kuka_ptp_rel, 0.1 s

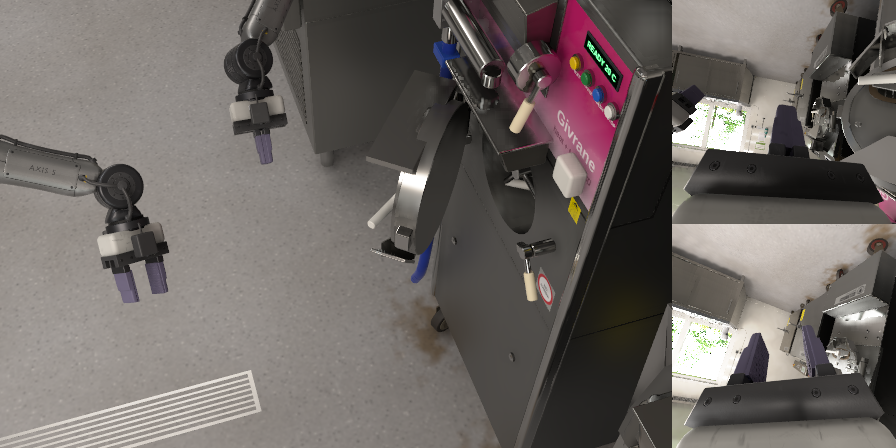R joints 13 38 -80 98 -32 -65 70, 338 -196 917, 73 -9 -67, -27 87 -41, 44. L joints -37 17 -40 105 -64 -35 73, 160 82 938, 75 -14 -65, 16 99 -3, 0. Torso joints 652. Base. Camera 1180 -173 2049, -58 22 -78, 39 92 -3

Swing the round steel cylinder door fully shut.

L: PTP_REL {A1 0.05, A2 0.00, A3 0.00, A4 0.01, A5 0.06, A6 -0.01, A7 -0.05}
SET_base({forward 7.0, left -1.2, turn_left 2.02})
